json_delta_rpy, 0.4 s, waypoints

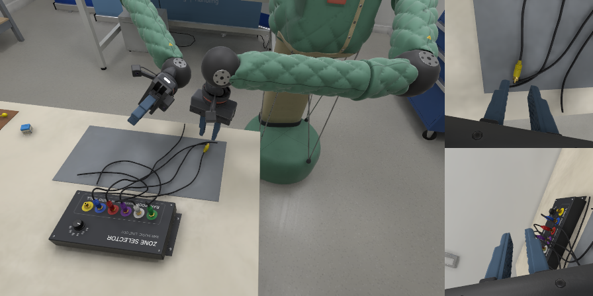R 648 -684 156, 92 -39 0, -23 -52 -82, 18. L 606 -508 59, 1 -12 -99, -38 -92 11, 26. Camera 1093 -519 556, -65 7 -75, 5 100 5

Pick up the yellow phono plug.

{"right": {"position": {"x": 0.0, "y": 0.0, "z": -0.1}}, "left": {"position": {"x": -0.6, "y": 0.0, "z": -23.0}, "grip": 0.16}}
